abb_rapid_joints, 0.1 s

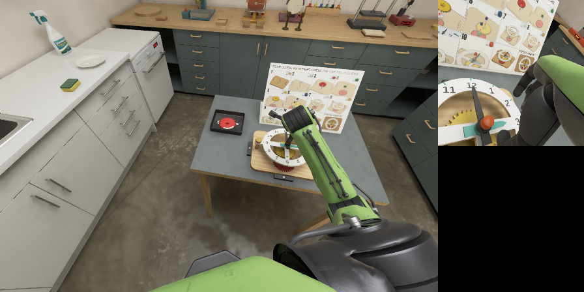R joints 12 39 111 -103 63, 480 -444 144, 5 -11 -99, 44 -89 12, 36, tips 15 13 114, 15 84 118, 6 43 74, -10 40 66. Torso joints 771. Base. Camera 123 -20 669, 59 -17 -79, -27 -96 0
MoveAbsJ [11.9,39.0,111.1,-102.6,62.7], vmax, fine, tool0;
g_MoveTo 35.9;
Set_thumb [15.5,12.7,113.6];
Set_index [14.9,83.7,117.5];
Set_middle [6.4,43.5,73.8];
Set_ring [-9.9,40.3,66.0];
Set_torso [771.3];
Set_base [0.0,0.0,0.0];

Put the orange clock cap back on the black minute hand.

MoveAbsJ [5.8,45.3,117.5,-103.6,69.4], vmax, fine, tool0;
g_MoveTo 46.2;
Set_thumb [15.4,5.1,123.0];
Set_index [15.6,89.5,124.5];
Set_middle [6.4,44.3,73.1];
Set_ring [-9.9,40.3,66.1];
